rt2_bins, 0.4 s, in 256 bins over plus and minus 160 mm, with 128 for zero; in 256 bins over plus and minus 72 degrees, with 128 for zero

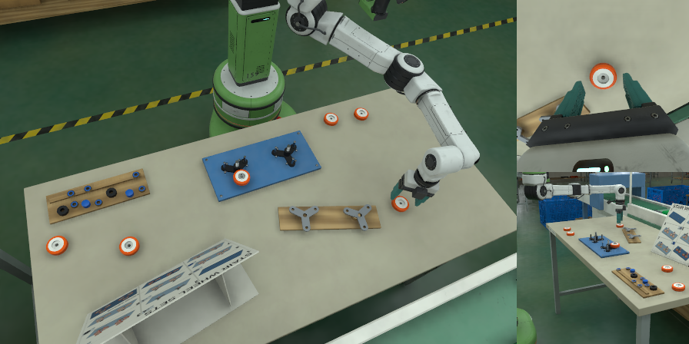R 957 112 52, -1 0 -100, 60 80 -1, 70. Base. Camera 1233 -616 1041, -46 27 -85, 38 92 8

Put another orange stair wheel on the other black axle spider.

0 128 128 126 128 128 128 65 128 128 128
